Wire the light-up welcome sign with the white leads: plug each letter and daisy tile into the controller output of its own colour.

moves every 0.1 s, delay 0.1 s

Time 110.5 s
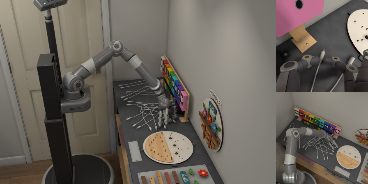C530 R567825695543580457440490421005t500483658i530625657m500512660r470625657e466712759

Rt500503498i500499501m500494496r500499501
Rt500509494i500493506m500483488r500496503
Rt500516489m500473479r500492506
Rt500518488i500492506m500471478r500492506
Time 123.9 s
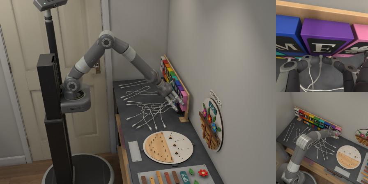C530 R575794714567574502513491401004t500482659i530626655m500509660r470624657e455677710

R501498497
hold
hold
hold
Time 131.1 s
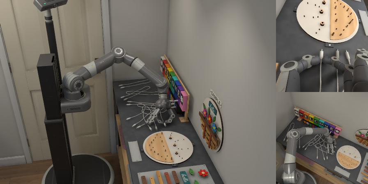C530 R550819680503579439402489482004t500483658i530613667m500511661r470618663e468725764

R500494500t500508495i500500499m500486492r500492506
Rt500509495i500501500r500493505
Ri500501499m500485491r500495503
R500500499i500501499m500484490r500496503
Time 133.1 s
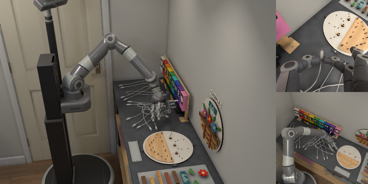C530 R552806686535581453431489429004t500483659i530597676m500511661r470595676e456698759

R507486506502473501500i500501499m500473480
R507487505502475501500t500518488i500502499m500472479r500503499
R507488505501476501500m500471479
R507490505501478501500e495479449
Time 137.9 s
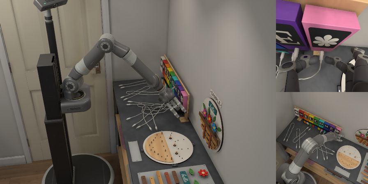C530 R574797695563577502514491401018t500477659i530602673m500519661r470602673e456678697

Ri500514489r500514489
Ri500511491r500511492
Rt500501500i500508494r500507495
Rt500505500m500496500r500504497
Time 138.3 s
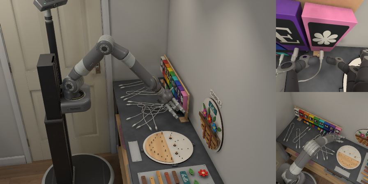C530 R574797695567574502512491401022t500476658i530620660m500521660r470621660e455678692

Rm500495500r500501499
Rt500505500m500495500
Rt500504500m500495500
Rm500495500
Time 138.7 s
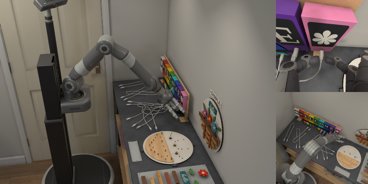C530 R574797695567574502512492401013t500480658i530625657m500517660r470624657e455678692

R500499501t500498500m500495500
Rm500495500
R500500499t500503498m500495497r500499501
R500500500t500512494i500497503m500485490r500495504
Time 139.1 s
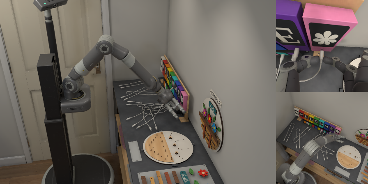C530 R574797695567574502512492401008t500480658i530625657m500511660r470625657e455678692

Rt500518489i500493506m500476482r500493506
Rt500519488i500491508m500474480r500493506
Rt500519488i500492506m500472480r500492506
Ri500492506r500492506
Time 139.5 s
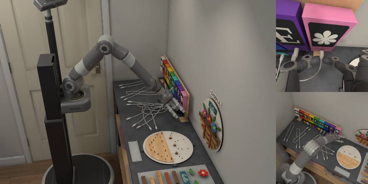C530 R574797695567574502512492401005t500483657i530619662m500511659r470619662e455678692

Ri500494505r500492506
R501500500m500471479r500492505
Ri500507495r500508493
Ri500511492r500513490
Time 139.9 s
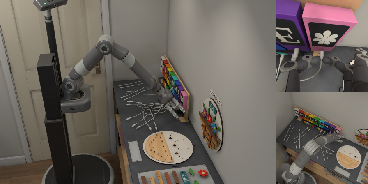C530 R573797695567574502512492401004t500484658i530608670m500511660r470609669e455678692

Ri500511491r500516487
Ri500508493r500510492
Ri500506494
hold
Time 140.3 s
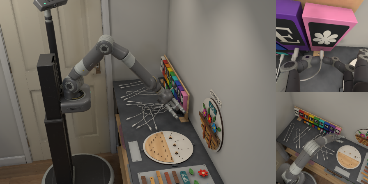C530 R573797695567574502512492401004t500484658i530618663m500511660r470626656e455678692

Ri500507494
hold
hold
hold
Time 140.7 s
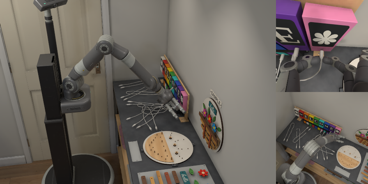C530 R573797695567574502512492401004t500484658i530624658m500511660r470626656e455678692

hold
R503499500
R506498500
R509497501
R512496503
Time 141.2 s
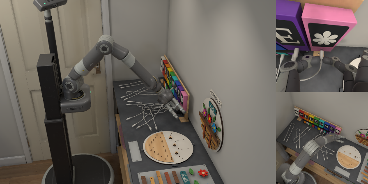C530 R574797695567574502512492401004t500484657i530625657m500511660r470626656e455678692

R514496504
R512497503
R510499502
R509500502
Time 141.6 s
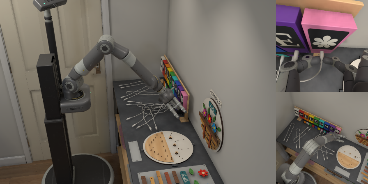C530 R575796695567575502512492401005t500484657i530625657m500512660r470626656e456679694

R508500502
hold
R508500502
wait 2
R504500502t500509495i500501499m500483491
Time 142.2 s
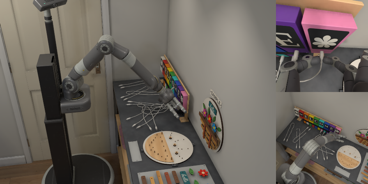C530 R575796695567574502512492401005t500484657i530625657m500512660r470626656e456679693

R501500501t500499500i500501500m500499500
Rt500498500m500501500
R500500501t500497500m500503500
R495496500500500501500t500496500m500504500
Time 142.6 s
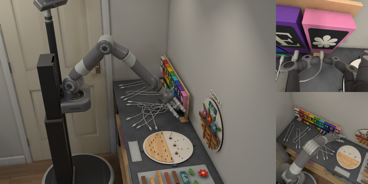C530 R575796695567574502512491401007t500482657i530625657m500513660r470626656e456678693

R487490498499500502500t500493501m500508500
R480485497499500504500t500496500r500499501
R476483496499501506500
R474483499499501508500t500499500
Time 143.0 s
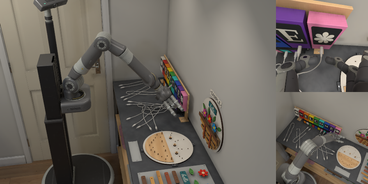C530 R569791694564577501512491401020t500477657i530625657m500520660r470626656e451674696

R473484505499501507500
R476487515t500500501
R482491524500500499500
R492498529501499495500
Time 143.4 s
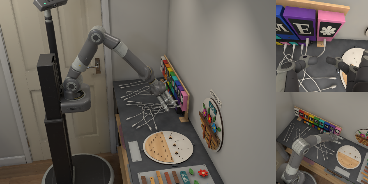C530 R558785699559581500512491401021t500477658i530625657m500521660r470625657e442667705

R500503530501499493500
R508507524501500494500
R514509519501499496500
R518511511500499498500
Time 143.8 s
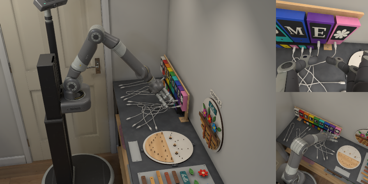C530 R559786710566575501512491401021t500477658i530625657m500521660r470625657e440667708

R520512505500500499500
R521511505
R520510504
R512506502
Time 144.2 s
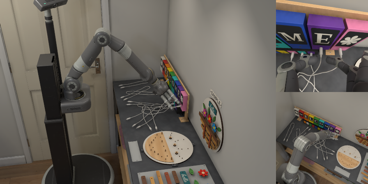C530 R568792713567574502512491401021t500477658i530625657m500521660r470625657e449672709

hold
hold
hold
hold
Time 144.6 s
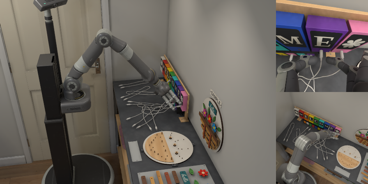C530 R570793713567574502512491401021t500477658i530625657m500521660r470625657e451674710

hold
R500500499
R500501499
R502504500
R504508501
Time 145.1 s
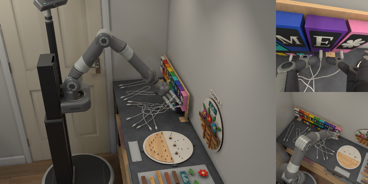C530 R570793713567574502512491401021t500477658i530625657m500521660r470625657e452674709

R505510500
R504509500
R502505500
hold
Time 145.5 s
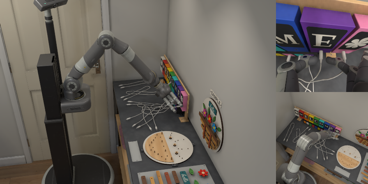C530 R572797713567574502512491401021t500477658i530625657m500521660r470625657e455676708

hold
hold
Rt500505500m500495500
hold
Rt500505500m500495500
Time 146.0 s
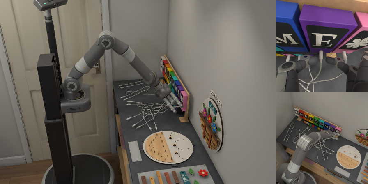C530 R572797713567574502512491401017t500479658i530625657m500519660r470625657e455676708

R500500501t500499500m500495500
R500500500m500495500
Rm500495500
R500500499m500495500
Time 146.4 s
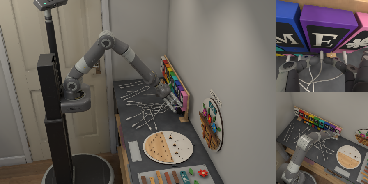C530 R572797713567574502512491401010t500479658i530625657m500513660r470625657e455676708

Rt500504498i500499501m500495497r500499501
R500500501t500511494i500496503m500485490r500496504
Rt500515492i500492507m500480486r500491507
Ri500493506r500491507
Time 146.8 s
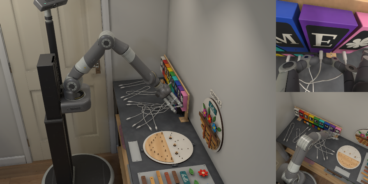C530 R572797713567574502512491401005t500481657i530622659m500510659r470623659e455677708

Rt500514493i500492506m500479487r500492506
Ri500492506r500492506
Rt500514493i500492506r500492505
Rt500516491i500492505m500476484r500492505
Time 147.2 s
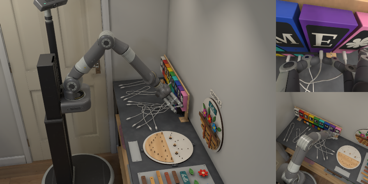C530 R572797713567574502512491401004t500482657i530615665m500510659r470612667e455677708

Ri500513489r500516488
Ri500513489r500517487
Ri500516486r500515488
Ri500506494r500506494
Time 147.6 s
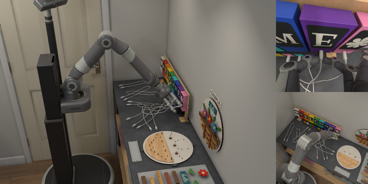C530 R572797713567574502512491401004t500483657i530625657m500510659r470622659e455676708

Ri500499500
Ri500497503
Rr500501500
hold
hold
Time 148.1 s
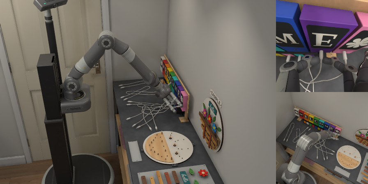C530 R572797713567574502512491401004t500483657i530627655m500510659r470626655e455676708

hold
R501500500
R502500500
R504499500
R506499501
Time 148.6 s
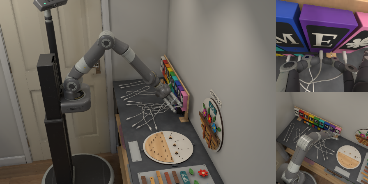C530 R572797713567574502512491401004t500483657i530626656m500510659r470626656e455677708

R507498501
R507498502
hold
hold
R504499501t500508496m500487493
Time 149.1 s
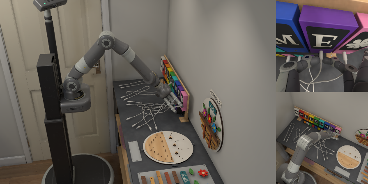C530 R572797713567574502512491401004t500483657i530626656m500510659r470626656e456677709

R501500500t500501500m500499500
R501500500t500498500m500501500
R500499500t500497500m500502500
R494494499500500501500t500496499m500502499
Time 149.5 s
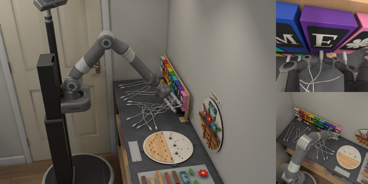C530 R572797713567574502512491401008t500481657i530626656m500512660r470626656e455676708

R486488496500500502500t500493500m500508500
R477483495499501505500t500495500i500499501m500508500r500499501
R472482495499500508500t500499501
R471482495498497510500
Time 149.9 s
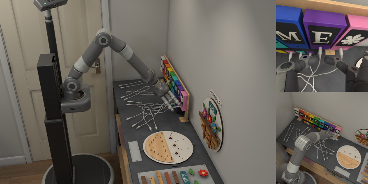C530 R565791712564577501512491401020t500476657i530626656m500520660r470626656e446670712

R469485491498494511500
R471488490498488509500
R475493490498482506500
R482497491499479503500e492495475
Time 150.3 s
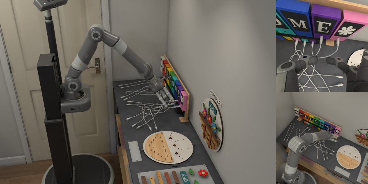C530 R553786709554584505524491403021t500477658i530625657m500521660r470625656e439666711

R487500493500479501500e496498478
R489501495501478500500e499501476
R488501491501476500500e500502473
R486501489501473499500
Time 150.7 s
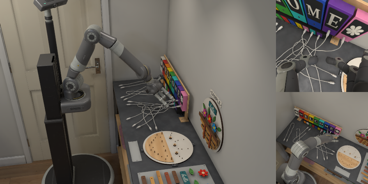C530 R546785707548585520553490416021t500477658i530625657m500521660r470625657e436664700

R485501490501471499500
R485501489501470500500
R485501489501469500500
R485502489502469500500
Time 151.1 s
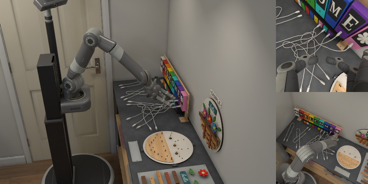C530 R539785703536585539584489446021t500477658i530625657m500521660r470625657e437667689

R485502489502469500500
R485502489501469500500
R486502490501470501500
R486502491501470501500
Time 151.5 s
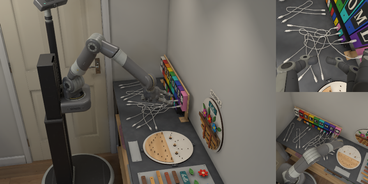C530 R531786698512584553599489496021t500477658i530625657m500521660r470625657e444674678

R488503491501470501500
R490504491501469501500
R492506492501469501500
R494508493501469501500
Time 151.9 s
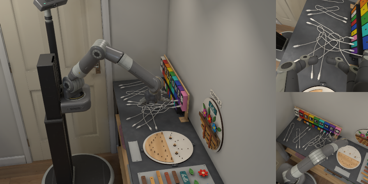C530 R526787695489583555593488536021t500477658i530625657m500521660r470625657e449680673

R496509494501469501500
R497509495501470501500
R497509495500470501500
R496509495500470501500
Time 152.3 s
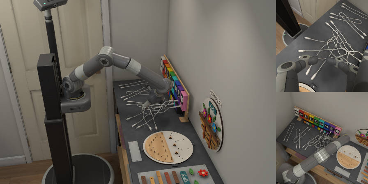C530 R523790692465582546566487574021t500477658i530625657m500521660r470625657e459690671

R496508495500469502500
R496508495500469502500
R497509496500470501500
R496509495499470501500
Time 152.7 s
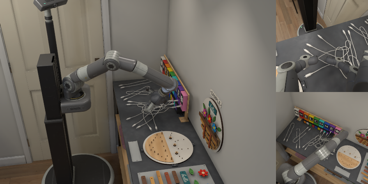C530 R521794688445581523520487597021t500477658i530625657m500521660r470625657e469698676

R495508495499469501500
R495508495499469501500
R495510495499471501500
R495512495499474501500
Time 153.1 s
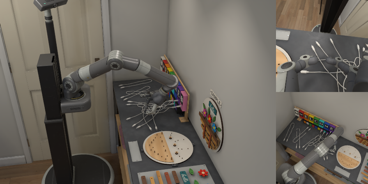C530 R519797686440580498480487597021t500477658i530625657m500521660r470625657e471699681

R493517495499480501500
R492522495500485501500
R492528494500492500500
R493531495500497500500
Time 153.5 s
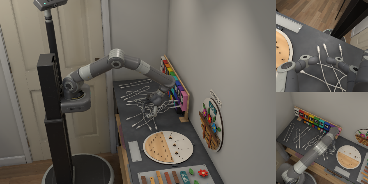C530 R515806683443579478449487585021t500477658i530625657m500521660r470625657e473700684

R495521497500499500500e503509493
hold
hold
hold
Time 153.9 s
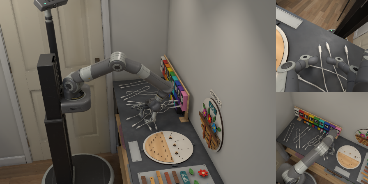C530 R514814682443579477447487584021t500477658i530625657m500521660r470625657e474702682

R493509496499499499500
R486517491
R486518490499499499500
R490517492499499499500
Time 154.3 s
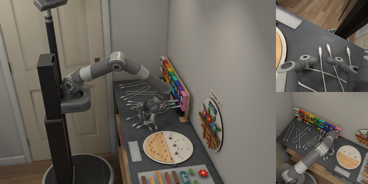C530 R511817680444579476446488584021t500477658i530625657m500521660r470625657e473702681

R493516496
R496513499500499500500
R498508500
R499502500
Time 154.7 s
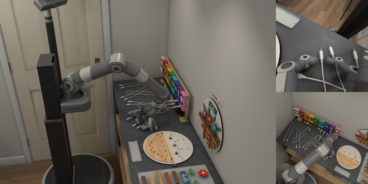C530 R507825677445579474445489583020t500477657i530625657m500521660r470626656e474704679

Rr500499501
hold
Rt500505500m500496500
hold
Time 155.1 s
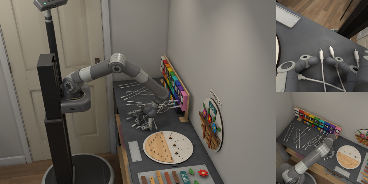C530 R507825677445579474445489583020t500477657i530625657m500521660r470626656e473704679

Rm500495500
R500501500t500503500m500495500
Rt500503501
Rm500495500
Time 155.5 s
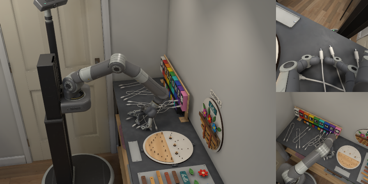C530 R507825677445579474445489583011t500482657i530625657m500516660r470626656e473704679

Rt500503500m500495500
Rt500504500m500495500
Rt500502499m500495498
Rt500510494i500496503m500483490r500496504
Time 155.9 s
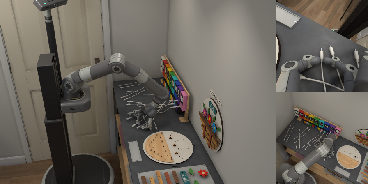C530 R507825677445580474445489583004t500484658i530625657m500512661r470626656e473704679

Rt500517489i500493506m500473481r500492507
Rt500519487i500493506m500470477r500491508
Rt500520487i500492506r500491507
R499497499i500492506m500469477r500491507
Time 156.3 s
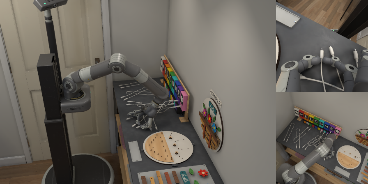C530 R507825678445580474445489583004t500484659i530619662m500512660r470623658e473704679

R499492499t500521486i500492506r500491507
R500489499t500522485i500492505r500492506
R500488500t500523483i500492505m500470478r500492506
R500488500t500521485i500492505m500475483r500492505
